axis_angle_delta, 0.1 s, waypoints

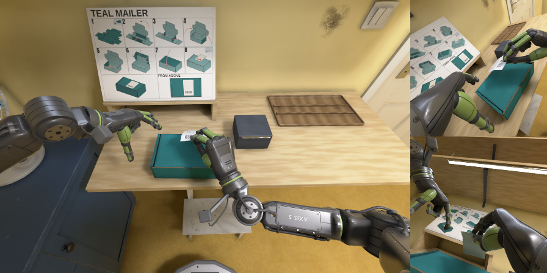R 438 26 1014, 77 57 -28, 35 0 94, 0, tips 16 41 123, 23 51 124, 6 52 125, -10 43 56, -22 42 50. L 438 173 1008, 5 -21 -98, -87 48 -15, 96, tips 15 13 123, 24 -105 124, 6 -107 125, -10 -40 66, -22 -40 59. Base. Head 0 49. Camera 100 1 1411, 66 0 -75, 0 -100 0

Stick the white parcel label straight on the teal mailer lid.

right position: 0.0 0.0 -0.2; thumb: 0.0 1.4 -0.5; index: -0.2 -0.9 -0.4; middle: 0.0 -0.5 -0.3; ring: 0.0 0.0 0.0; little: 0.0 0.0 0.0
left position: 0.0 -0.1 0.0; rotation: 0.98 -0.21 -0.02 0.1; thumb: 0.0 0.0 0.0; index: 0.0 0.0 0.0; middle: 0.0 0.0 0.0; ring: 0.0 0.0 0.0; little: 0.0 0.0 0.0
base: 0.0 0.0 0.0
head: -0.7 -0.1
